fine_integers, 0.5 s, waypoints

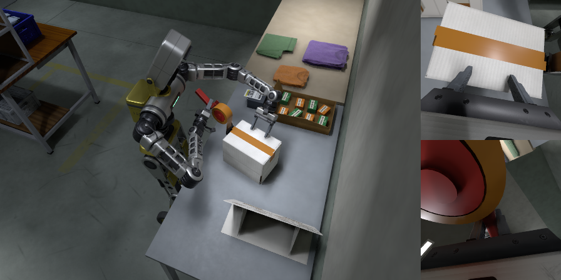R 228 166 298, 7 98 17, -47 18 -86, 22. L 522 113 209, -21 -52 -83, -93 37 0, 80. Base. Camera 645 -933 1411, -23 59 -77, 95 32 -4
22817,16611,29754,-13520,3956,3612,2229,52244,11326,20882,14634,-21723,4473,7959,0,0,0

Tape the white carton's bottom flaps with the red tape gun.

23800,16368,27393,-13641,3764,3244,12,52238,11396,19627,14747,-21829,4396,7978,12,-5,-4
